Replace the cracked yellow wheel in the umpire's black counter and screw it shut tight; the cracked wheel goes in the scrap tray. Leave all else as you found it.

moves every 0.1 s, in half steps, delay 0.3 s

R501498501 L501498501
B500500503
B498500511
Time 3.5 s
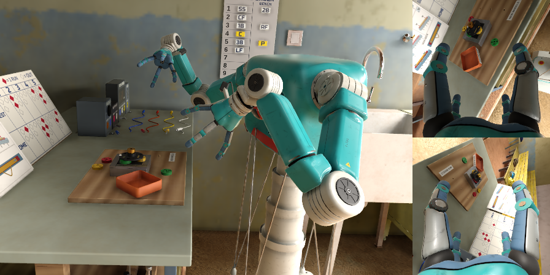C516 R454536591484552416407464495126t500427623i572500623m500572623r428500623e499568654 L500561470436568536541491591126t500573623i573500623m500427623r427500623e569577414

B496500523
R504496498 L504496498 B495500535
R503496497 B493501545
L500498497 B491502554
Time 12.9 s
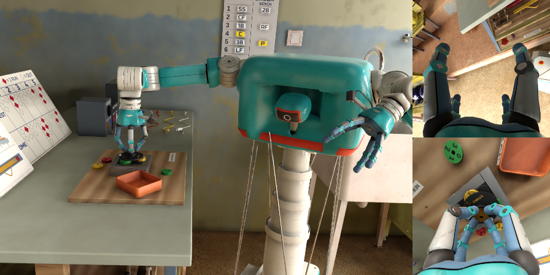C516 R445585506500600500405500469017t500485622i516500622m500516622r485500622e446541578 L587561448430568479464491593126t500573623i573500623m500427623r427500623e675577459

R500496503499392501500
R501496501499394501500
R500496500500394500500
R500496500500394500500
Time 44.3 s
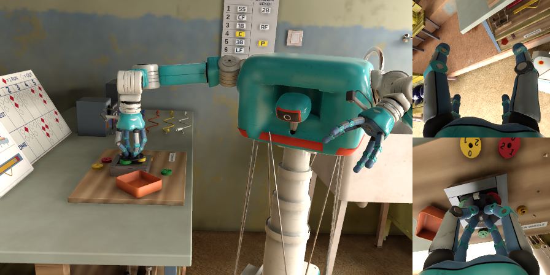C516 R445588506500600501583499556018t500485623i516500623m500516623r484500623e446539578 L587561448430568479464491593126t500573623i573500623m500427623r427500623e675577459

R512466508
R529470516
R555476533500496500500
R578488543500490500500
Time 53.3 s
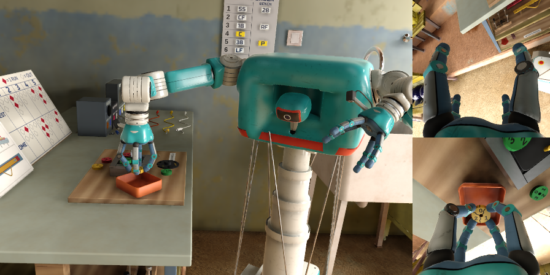C516 R456588474500600501600500507028t500478623i521500623m500520623r480500623e456543546 L587561448429568479464491593126t500573623i573500623m500427623r427500623e675577459

R506526497i483497492m501485493r517497492
R506538500i482497492r517497492
R504538501i482497492r517497492
R501530501i482497492m501485494r517497492
R501520501i482497492m501485494r517497492
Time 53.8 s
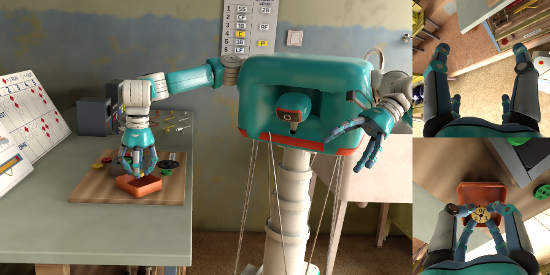C516 R457592473500600501600500506028t500478623i521500623m500520623r479500623e457546545 L587561448429568479464491593126t500573623i573500623m500427623r427500623e675577459

R501514501i482497491m501485493r517497491
R501506501i482497492m501485493r517497492
Ri482497492m501485493r517497492
Ri482497492m501485493r517497492
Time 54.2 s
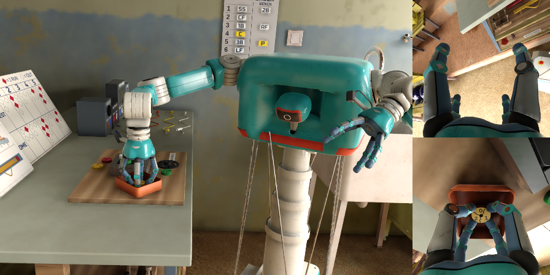C516 R457599473500600501600500507029t500478623i521500623m500520623r479500623e458548545 L587561448429568479464491593126t500573623i573500623m500427623r427500623e675577459

Ri482497492m501485493r517497492
Rt500510496i486498494m501489495r513498494
Rt500503499i495499499m500496499r504499499
R500498503t500499500i501500500m500501500r499500500
Rt500498500i502500500m500502500r498500500
R500496500t500497500i503500500m500503500r497500500
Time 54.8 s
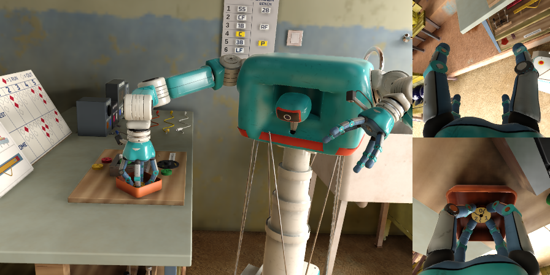C516 R457599473500600501600500507029t500478623i521500623m500521623r479500623e458549545 L587561448429568479464491593126t500573623i573500623m500427623r427500623e675577459

R500486500t500497500i503500500m500503500r497500500
R500472500
R500456503m500503500r498500500e493476502
R496446507e490470505
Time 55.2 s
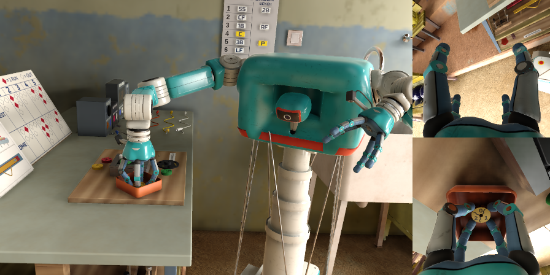C516 R457598473500600501600500507036t500475623i525500623m500524624r476500623e458548545 L587561448430568479464491593126t500573623i573500623m500427623r427500623e675577459

R475446523500492500500m500501500
R452452542500484500500
R434466558500474500500
R425482567500466500500
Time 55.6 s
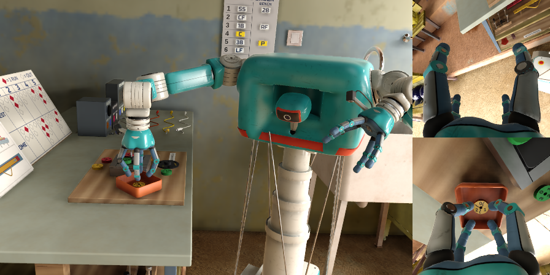C516 R455589475500600501600500509039t500474623i526500623m500526624r474500623e456543547 L587561448429568479464491593126t500573623i573500623m500427623r427500623e675577459

R423492570500462500500
R423496570500462500500
R421500571500460500500
R421506569499460501500
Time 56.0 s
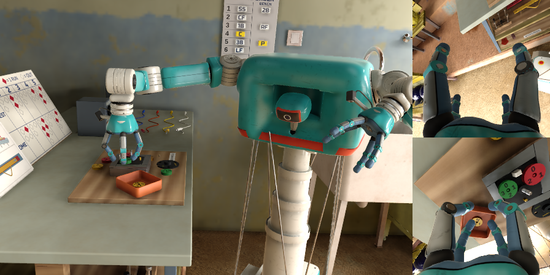C516 R440584488500600501595500531039t500474623i526500623m500526624r474500623e450539559 L587561448429568479464491593126t500573623i573500623m500427623r427500623e675577459

R429518563499462501500
R442526552500464500500
R463526534500470500500
R483520515500480500500
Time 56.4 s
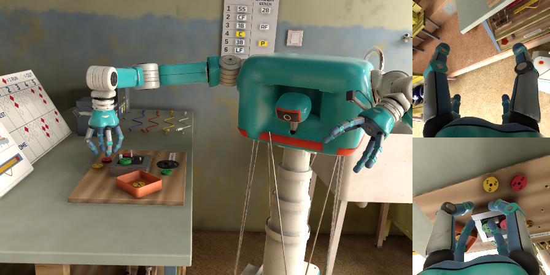C516 R423586503500600500582500557039t500474623i526500623m500526624r474500623e447538571 L587561448429568479464491593126t500573623i573500623m500427623r427500623e675577459

R497512506501488501500
R500506503
hold
hold
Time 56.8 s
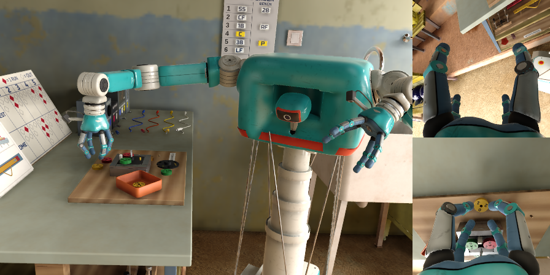C516 R418591507500600501572499570039t500474623i526500623m500526624r474500623e446540574 L587561448429568479464491593126t500573623i573500623m500427623r427500623e675577459

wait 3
R501502501
R503508500
R504520501
R504526501
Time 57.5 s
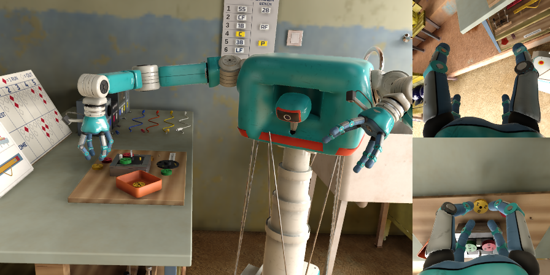C516 R418592507500600501571499570039t500474623i526500623m500526624r474500623e446540574 L587561448429568479464491593126t500573623i573500623m500427623r427500623e675577459

R503524500
R501518501
R501514501
R501508501
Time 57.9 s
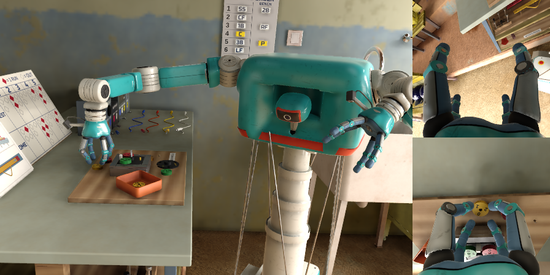C516 R419597507500600501571499570039t500474623i526500623m500526624r474500623e447542574 L587561448429568479464491593126t500573623i573500623m500427623r427500623e675577459

R500504500
hold
hold
R501496501
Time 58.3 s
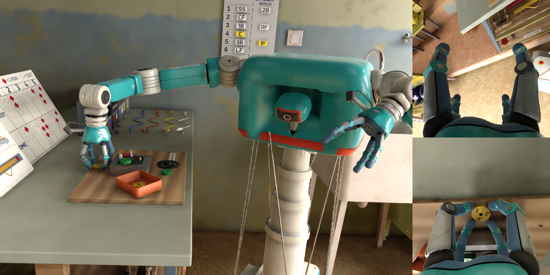C516 R419600507500600501571499570039t500474623i526500623m500526624r474500623e447544574 L587561448429568479464491593126t500573623i573500623m500427623r427500623e675577459

Rt500505500i495500500m500495500r505500500
R500498503t500506500i494500500m500494500r506500500
Rt500506500i494500500m500494500r506500500
Rt500506500i494500500m500494500r506500500
Rt500501499i498500499m500498499r502500499
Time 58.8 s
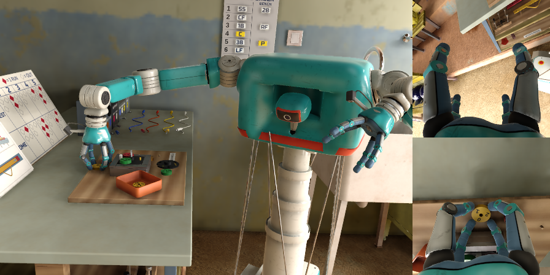C516 R419600507500600501571499570032t500477623i523500624m500523624r477500624e447544574 L587561448429568479464491593126t500573623i573500623m500427623r427500623e675577459

Rt500505497i492500496m500491496r509500496
Rt500510495i486500493m500485493r514500493
Rt500513494i482500491m500482491r518500491
Rt500512495r517500492
Ri483500492
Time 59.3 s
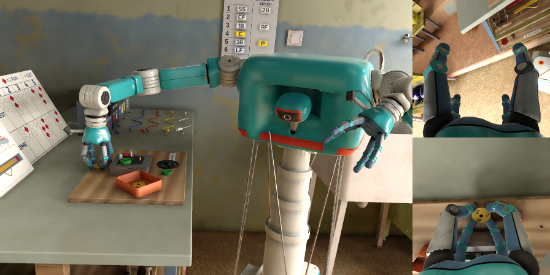C516 R419600507500600501571499570027t500480623i520500623m500521623r479500623e447544574 L587561448429568479464491593126t500573623i573500623m500427623r427500623e675577459

hold
hold
R501486501
R501474501e497482503
R503456500
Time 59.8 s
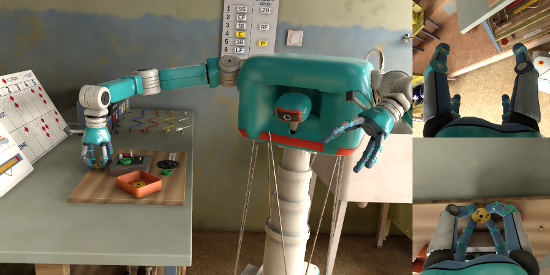C516 R419600507500600501571499570026t500480623i520500623m500520623r480500623e447544574 L587561448429568479464491593126t500573623i573500623m500427623r427500623e675577459

R506442500500498500500
R524422501
R550412500499498499500
R579428501
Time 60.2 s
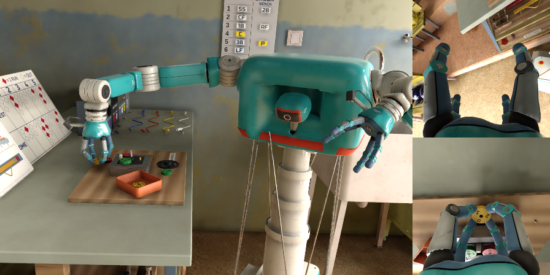C516 R419592507500600501571500570026t500480623i520500623m500520623r480500623e446539574 L587561448429568479464491593126t500573623i573500623m500427623r427500623e675577459

R600460499500496500500
R608482500
R600494502501498499500
R574500501
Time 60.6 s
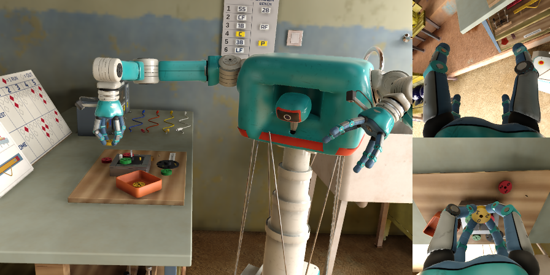C516 R435578507499600500570500572026t500480623i520500623m500520623r480500623e445534578 L587561449429568479464491593126t500573623i573500623m500427623r427500623e675577459

R544504500500498497500
R521504501
R510500501
hold
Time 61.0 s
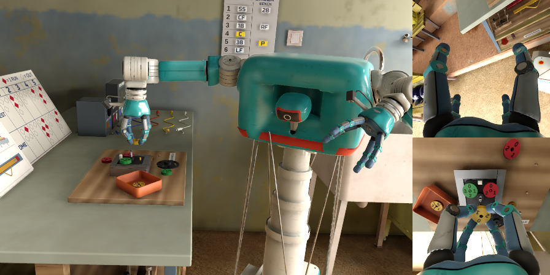C516 R451578507500600501569500573026t500480623i520500623m500520623r480500623e445535578 L587561448429568479464491593126t500573623i573500623m500427623r427500623e675577459

hold
hold
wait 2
R501506501
R503516500
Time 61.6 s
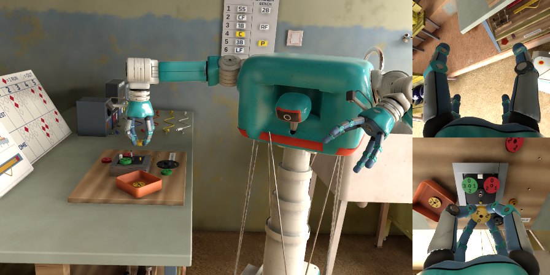C516 R452579507500600501568499573026t500480623i520500623m500520623r480500623e445535578 L587561448429568479464491593126t500573623i573500623m500427623r427500623e675577459

R501532499
R500540500
R500538503
R500528503
R501518501
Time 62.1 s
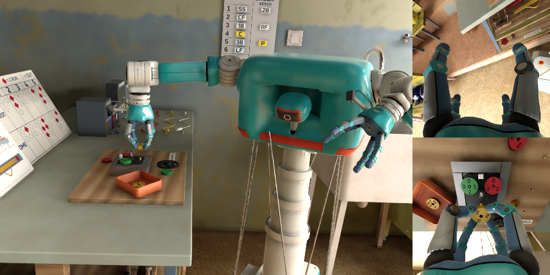C516 R452584506500600501568499573026t500480623i520500623m500520623r480500623e446538578 L587561448429568479464491593126t500573623i573500623m500427623r427500623e675577459

R501514501
R500510500
R500508500
R501504501
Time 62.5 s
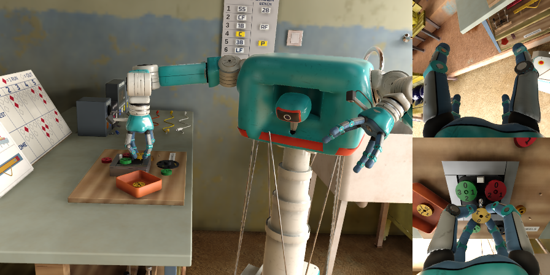C516 R452590506500600501568499573026t500480623i520500623m500520623r480500623e446540579 L587561448429568479464491593126t500573623i573500623m500427623r427500623e675577459

hold
hold
Rt500509496i487500495m500487495r513500495
R501498501t500503499i496500499m500496499r504500499
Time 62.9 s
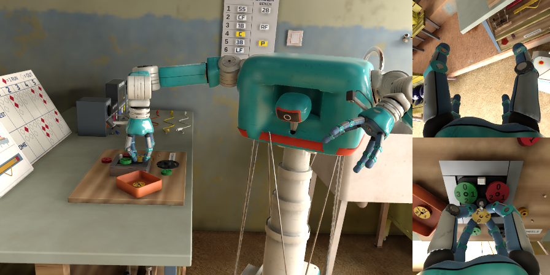C516 R452591506500600500568500573026t500480623i520500623m500520623r480500623e446541578 L587561448429568479464491593126t500573623i573500623m500427623r427500623e675577459

Rt500499500i501500500m500501500r499500500
R501496501t500498500i502500500m500502500r498500500
R500486503t500497500i503500500m500503500r497500500
R504472504t500496500i504500500m500503500r496500500e497482506
R520468516500496500500m500503500
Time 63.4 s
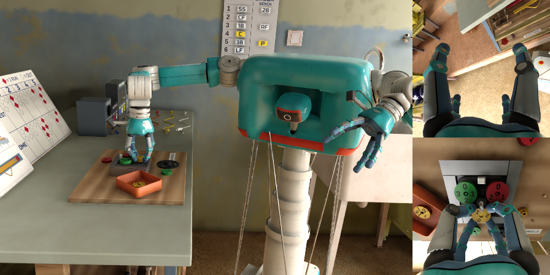C516 R452591506500600501568500573029t500479623i521500623m500521624r478500623e446541578 L587561448429568479464491593126t500573623i573500623m500427623r427500623e675577459

R543472533500494500500
R565484551500492500500
R579494559500492500500
R569504552
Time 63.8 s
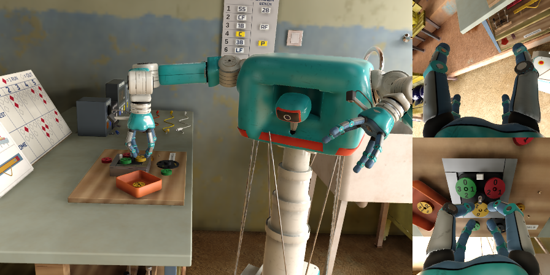C516 R455587509500600501567500574036t500475623i525500623m500525624r475500623e445537581 L587561448429568479464491593126t500573623i573500623m500427623r427500623e675577459

R550512537
R527520521
R510522507
R503516503
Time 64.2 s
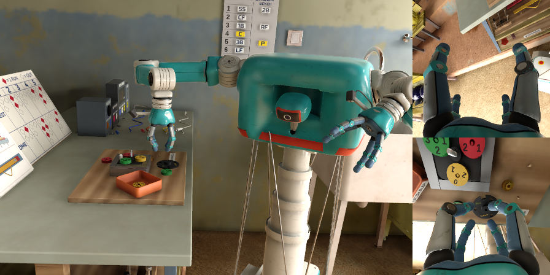C516 R469587519499600500564500577037t500474623i525500623m500525624r474500624e445536588 L587561449429568479464491593126t500573623i573500623m500427623r427500623e675577459

R501508501
hold
hold
hold
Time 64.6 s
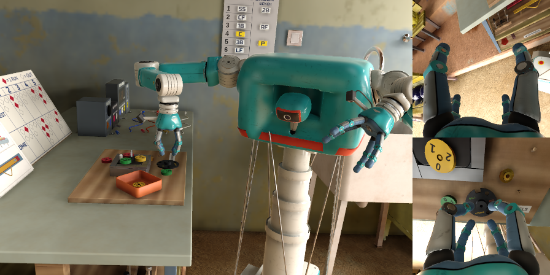C516 R472591521499600501564500577037t500474623i525500623m500525624r474500624e445538588 L587561448429568479464491593126t500573623i573500623m500427623r427500623e675577459

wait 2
R500504500t500501500i499500500m500499500r502500500
R500510500
R500518503
R500524503
R501524501
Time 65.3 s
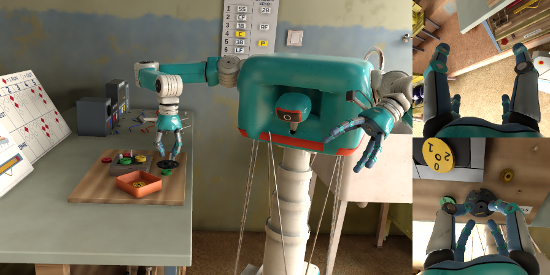C516 R472592521499600500564500577037t500475623i525500623m500525624r475500624e445539588 L587561448429568479464491593126t500573623i573500623m500427623r427500623e675577459

R501518501
R501512501
R501508501
R501504501
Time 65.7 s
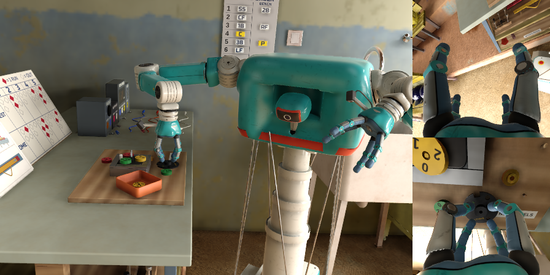C516 R472597521500600501564500577036t500475623i525500623m500524624r476500623e446541588 L587561448429568479464491593126t500573623i573500623m500427623r427500623e675577459

hold
hold
hold
Rt500505500i495500500m500494500r506500500
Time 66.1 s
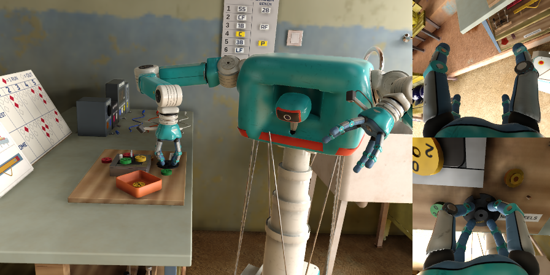C516 R472599521499600501564500577036t500475623i524500623m500524624r476500623e446542588 L587561448429568479464491593126t500573623i573500623m500427623r427500623e675577459

R501498501
Rt500505500i495500500m500494500r506500500
Rt500505500i494500500m500494500r506500500
Rt500505500i494500500m500494500r506500500
R499500501t500501500i494500500m500494500
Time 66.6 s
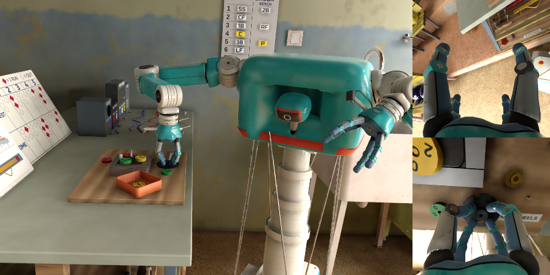C516 R472599521499600501564500577026t500480623i520500623m500519624r481500624e446542588 L587561448429568479464491593126t500573623i573500623m500427623r427500623e675577459

R499500501t500503498i496500498m500496498r505500498
Rt500508496i490500494m500490494r511500494
Rt500512494i484500491m500484491r517500490
Rt500513494i482500491m500483491r518500490
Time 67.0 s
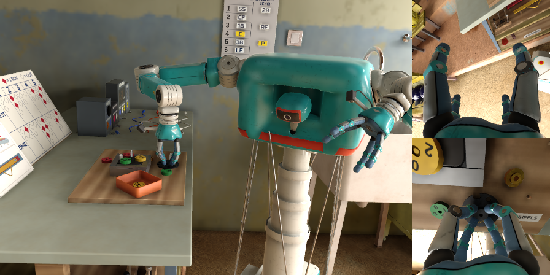C516 R472599521499600500564500577021t500482624i517500624m500516624r483500625e446542588 L587561449429568479464491593126t500573623i573500623m500427623r427500623e675577459

R501496501i483500491
R501488501
R500476500
R497456500500504500500
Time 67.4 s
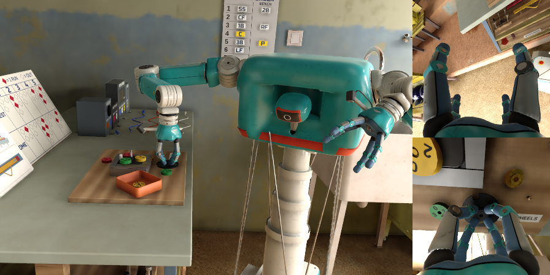C516 R472599521499600501564500577018t500484623i516500623m500515623r485500623e446542588 L587561448429568479464491593126t500573623i573500623m500427623r427500623e675577459

R493440496500508500500
R476426485500514500500
R454424476500518500500
R433442464500520500500
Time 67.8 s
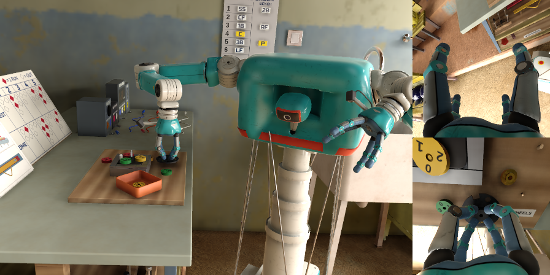C516 R471591520499600500566500575018t500484623i516500623m500515623r485500623e445538588 L587561448429568479464491593126t500573623i573500623m500427623r427500623e675577459

R420470454500520500500
R418490453500520500500
R425498460500518500500
R447500472500514503500
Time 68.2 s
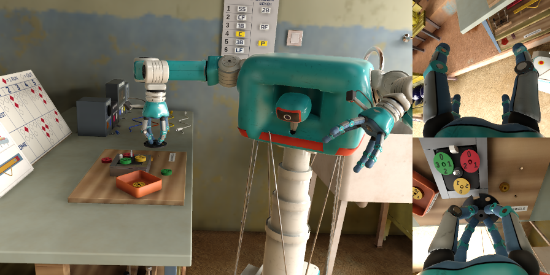C516 R458579513500600500576500565018t500484623i516500623m500515623r485500623e445534584 L587561449429568479464491593126t500573623i573500623m500427623r427500623e675577459

R468502484500510503500
R486502492
R494500497499502501500
hold
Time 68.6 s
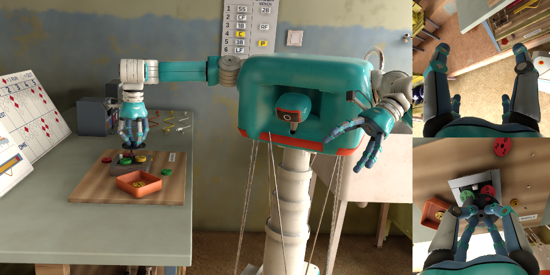C516 R446580507500600501583499556018t500484623i516500623m500515623r485500623e445535578 L587561448429568479464491593126t500573623i573500623m500427623r427500623e675577459

hold
hold
hold
hold
R504500501500504500500
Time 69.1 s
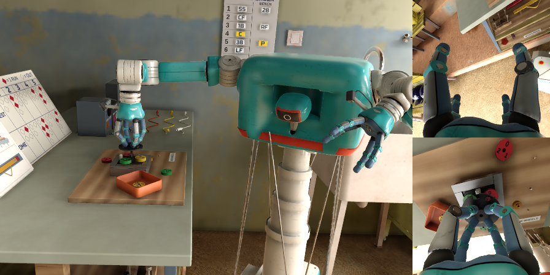C516 R445580506500600500583500555018t500484623i516500623m500515623r485500623e445536578 L587561448429568479464491593126t500573623i573500623m500427623r427500623e675577459

R504504501500506500500
R503510503
R501512501
R501510501
R501508501
R501504501
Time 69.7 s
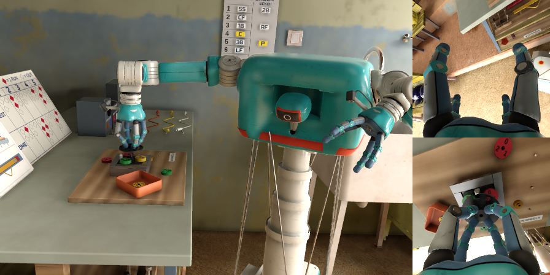C516 R445582506500600501585500553018t500484623i516500623m500515623r485500623e446537578 L587561448429568479464491593126t500573623i573500623m500427623r427500623e675577459

hold
hold
R499502501
R499506501
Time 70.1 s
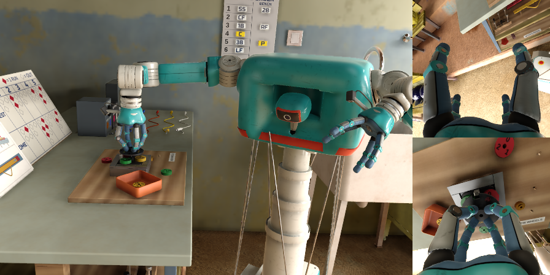C516 R446584506500600500585500553018t500484623i516500623m500515623r485500623e446537578 L587561448429568479464491593126t500573623i573500623m500427623r427500623e675577459

R501510501
R501512501
R501512501
R501508501
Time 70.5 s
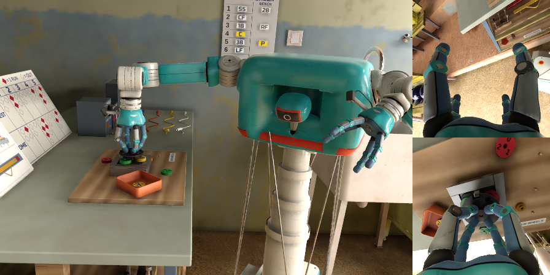C516 R445586506500600500585500553018t500484623i516500623m500515623r485500623e446538578 L587561448429568479464491593126t500573623i573500623m500427623r427500623e675577459

R501504501
hold
hold
Rt500509496i487499494m500487494r513499494
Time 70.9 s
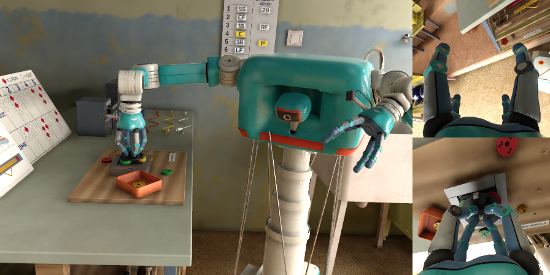C516 R445588506499600500585500553018t500484623i516500623m500515623r485500623e446539579 L587561448429568479464491593126t500573623i573500623m500427623r427500623e675577459

R501496501t500503499i495500498m500495498r505500498
Rt500499500i501500500m500501500r499500500
R500494500t500498500i502500500m500502500r498500500
R500482500t500497500i503500500m500503500r497500500
R502470504t500496500i504500500m500504500r496500500
R506462517t500495500i505500500m500507500r493500500
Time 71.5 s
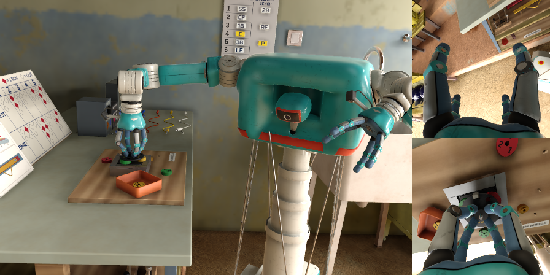C516 R445588506499600501585500553022t500481624i518500623m500517624r483500624e446539578 L587561448429568479464491593126t500573623i573500623m500427623r427500623e675577459

R514460535
R526472566501498499500e497468564
R535492594501494499500e501458592
R538516599499490499500
